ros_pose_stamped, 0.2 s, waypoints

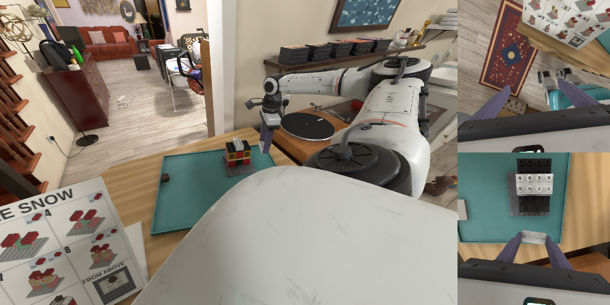R 265 -650 87, 0 0 -100, 54 -84 1, 62. L 269 258 382, 0 0 -100, 0 -100 0, 128. Base. Head -60 40. Camera 112 -74 533, 38 -66 -65, -87 -50 0
right_pose: {position: {x: 0.2645, y: -0.6500, z: 0.0871}, orientation: {x: 0.959, y: 0.283, z: 0.001, w: 0.003}}
right_gripper: {position: 0.0623}
left_pose: {position: {x: 0.2687, y: 0.2585, z: 0.3823}, orientation: {x: -1.000, y: 0.000, z: 0.000, w: 0.000}}
left_gripper: {position: 0.1280}
base: {forward: 0.0000, left: 0.0000, turn_left: 0.000}
head: {pan: -1.051, tilt: 0.701}

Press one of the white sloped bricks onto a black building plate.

right_pose: {position: {x: 0.2680, y: -0.6468, z: 0.1151}, orientation: {x: 0.960, y: 0.281, z: 0.001, w: 0.002}}
right_gripper: {position: 0.0523}
left_pose: {position: {x: 0.2685, y: 0.2587, z: 0.3820}, orientation: {x: -1.000, y: 0.000, z: 0.000, w: 0.000}}
base: {forward: -0.0002, left: 0.0000, turn_left: 0.000}
head: {pan: -1.049, tilt: 0.701}
